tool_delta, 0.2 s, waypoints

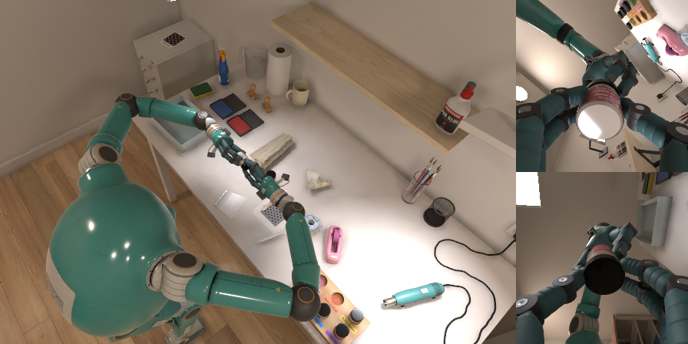R -8 1042 739, -64 0 77, 5 100 4, 33, tips 0 -24 144, 12 26 146, -12 25 146. L -32 1046 767, 63 0 -77, 56 69 46, 29, tips 0 23 144, 12 -21 146, -12 -24 146. Base. Camera 1305, 2 82 57, 100 -3 0

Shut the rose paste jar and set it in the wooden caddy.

R502499500500500588486t500529487i500475491m500474490 L498499500500500588486t500470486i500524490m500524491 B500500500
